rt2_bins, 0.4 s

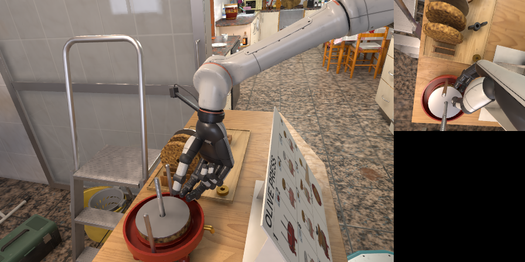R 748 339 113, 26 74 -62, -20 -59 -78, 26, tips 21 43 176, 34 90 178, 9 90 178, -14 57 93, -30 56 84. Base. Camera 481 781 555, 39 -79 -47, -91 -40 -7

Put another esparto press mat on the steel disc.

0 121 104 156 128 116 170 218 128 130 128 128 128 128 128 127 128 128 128 127 128 128 128 128 128 128
